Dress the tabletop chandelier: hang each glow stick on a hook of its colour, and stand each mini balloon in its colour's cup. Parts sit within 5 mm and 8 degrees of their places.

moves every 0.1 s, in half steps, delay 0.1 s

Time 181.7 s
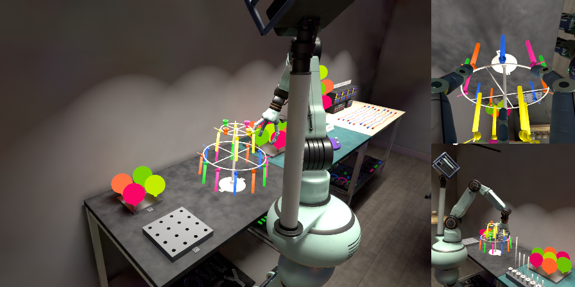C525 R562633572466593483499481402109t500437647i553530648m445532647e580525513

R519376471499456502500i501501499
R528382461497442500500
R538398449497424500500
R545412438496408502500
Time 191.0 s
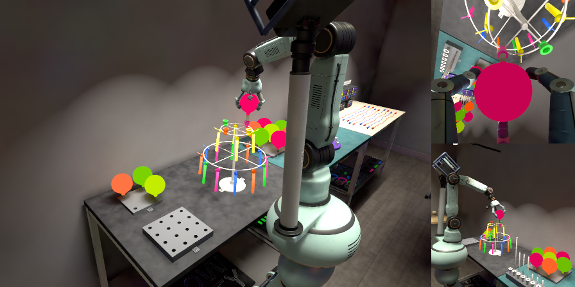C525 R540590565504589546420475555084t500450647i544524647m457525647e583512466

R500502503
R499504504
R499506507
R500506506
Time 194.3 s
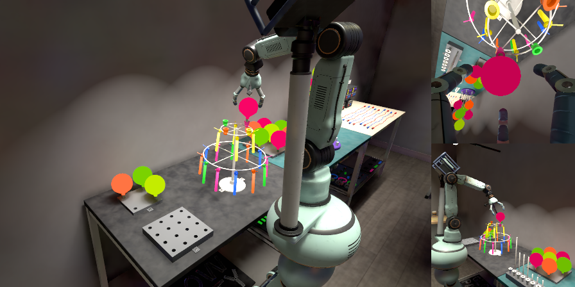C525 R536583557503588547420474554112t500436647i556532647m444532646e588512462

R419534432498492499500
R405554433500492500500
R403566439500494500500
R405570446498492499500
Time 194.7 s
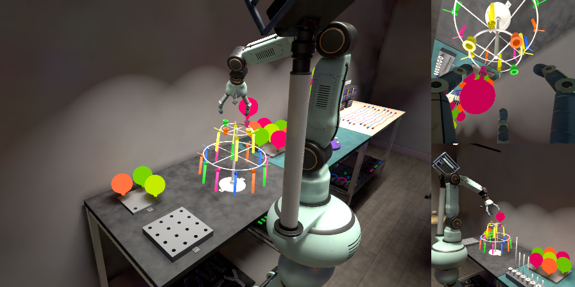C525 R519592545502588547417475550112t500436647i556532647m444532646e587512467

R403574447497492500500
R402578449499492502500
R402578451499492502500
R404578453499492502500
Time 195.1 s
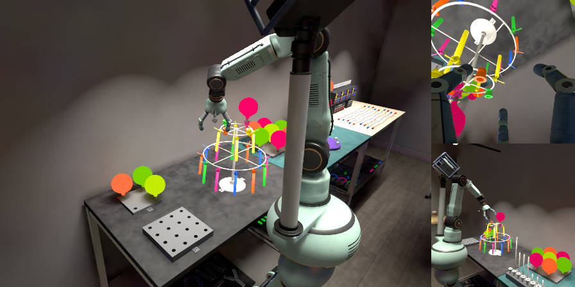C525 R497608534500588547414476546112t500436647i555532647m444532646e572513475

R405580454500494500500
R404582455500494500500
R403582457499492502500
R404580458499492502500
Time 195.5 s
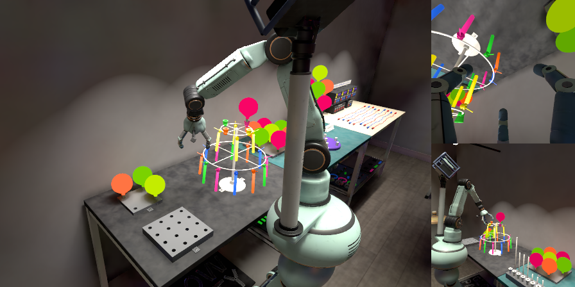C525 R474627523498588547412476541112t500436647i555532647m444532646e545522480

R404582458499494502500
R404582458499494502500
R404584458500492500500
R405586461500492500500
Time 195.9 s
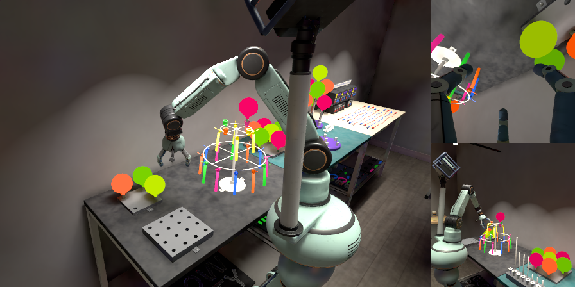C525 R455642514497588547410477538112t500436647i555532647m444532646e528532479

R411586466499494502500
R427586481500494503500
R447586497
R471576512
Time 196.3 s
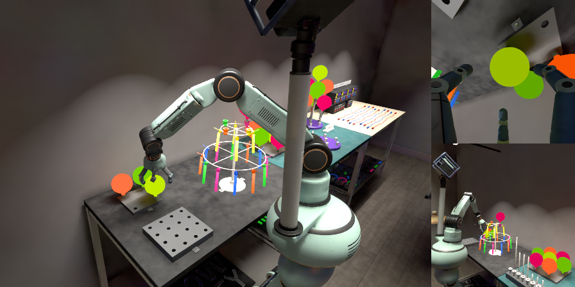C525 R436663508495588547409477534112t500436647i555532647m444532646e507554476

R489564522499498502500
R499550523
R500536516
R499518507
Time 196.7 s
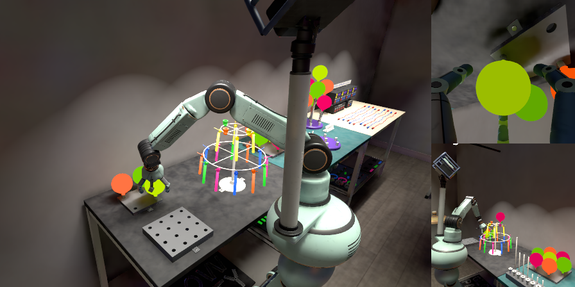C525 R435674512494588547409477533112t500436647i555532647m444532646e504561478

hold
hold
Rt500509500i491495500m509495500
Rt500513500i489494500m512493500
Ri490494500
